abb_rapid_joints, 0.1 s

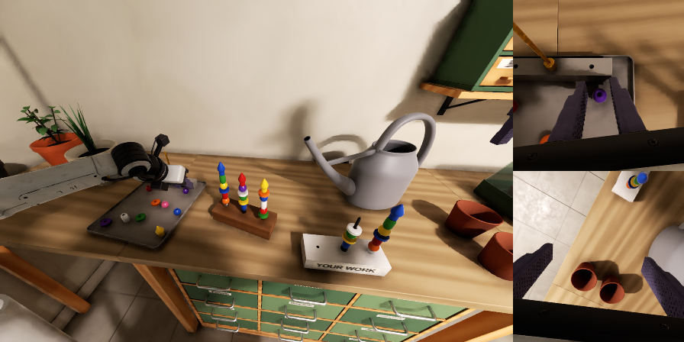R joints 155 54 -125 83 -58 115 -85, 393 -387 327, 0 0 -100, 94 34 0, 128. L joints 80 61 -83 104 -124 63 51, 609 321 41, 61 2 -79, 3 -100 -1, 32. Torso joints 305. Base. Head 6 35. Camera 158 9 441, 81 9 -57, 10 -99 0
T_ROB_R: MoveAbsJ [155.2,54.3,-125.2,83.4,-57.8,114.8,-85.0], vmax, fine, tool0;
T_ROB_R: g_MoveTo 128.0;
T_ROB_L: MoveAbsJ [79.6,61.0,-82.9,103.6,-124.0,63.3,50.9], vmax, fine, tool0;
T_ROB_L: g_MoveTo 32.4;
Set_torso [304.8];
Set_base [0.0,0.0,0.0];
Set_head [6.0,35.0];

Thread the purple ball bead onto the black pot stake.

T_ROB_L: MoveAbsJ [77.7,60.8,-83.4,103.3,-126.0,61.5,51.9], vmax, fine, tool0;
Set_base [-0.1,0.0,0.0];
